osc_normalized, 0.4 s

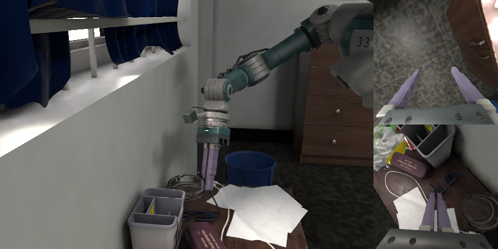R 463 -186 81, 32 23 -92, 1 -97 -24, 5. L 300 306 131, 3 -1 -100, 39 -92 2, 80. Camera 967 415 465, -57 -77 -29, -80 59 0

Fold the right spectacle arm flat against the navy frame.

[0.008, -0.006, -0.004, 0.032, 0.037, -0.011, 0.62, 0.000, 0.000, 0.000, 0.000, 0.000, 0.000, -1.00]
